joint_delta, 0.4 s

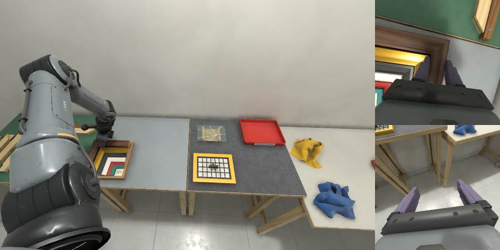R joints 0 66 -60 111 15 -5 -146, 382 -227 40, 68 52 -52, 67 -73 14, 94. L joints 7 103 -82 85 -34 2 57, 10 767 68, -34 23 -91, 47 88 5, 39. Torso joints 543. Base. Head 63 49. Camera 196 69 824, 30 59 -75, 89 -45 0

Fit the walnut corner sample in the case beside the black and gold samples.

R501501501499499501501500 L504499509516487485513461 B500500500 E500500
